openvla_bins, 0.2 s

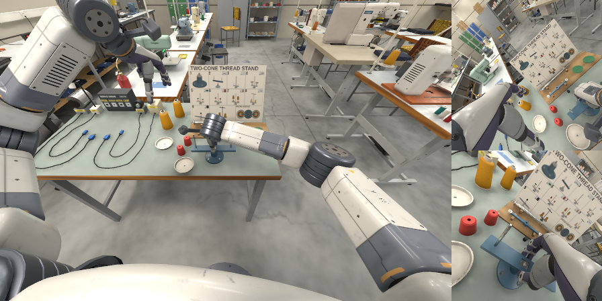R -54 -16 678, -1 67 74, 0 -74 67, 26, tips 15 24 124, 24 65 126, 6 66 125, -10 43 56, -22 42 51. L -212 -192 479, 0 67 74, -15 74 -66, 96, tips 15 12 123, 23 -106 124, 6 -106 125, -10 -40 67, -21 -39 60. Camera 558, 0 -67 -74

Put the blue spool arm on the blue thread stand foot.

128 128 128 128 128 128 31 126 111 134 129 136 131 128 135 131 128 128 128 128 128 128 135 128 141 131 127 127 213 128 119 129 128 140 129 128 138 128 128 128 128 128 128 128
